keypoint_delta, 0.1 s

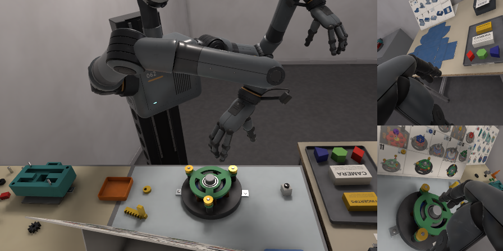R 79 505 571, 2 100 0, -87 2 -50, 96, tips 17 -13 122, 29 106 123, 6 107 125, -18 107 121. L 438 382 934, 0 100 0, -52 0 85, 96, tips 17 13 122, 29 -106 123, 6 -107 125, -18 -107 121. Base. Camera 663, -7 58 81, 99 12 0

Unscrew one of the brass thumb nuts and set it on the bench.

R493511502505501488493500512m500500500r500500500 L500500500 B500500500
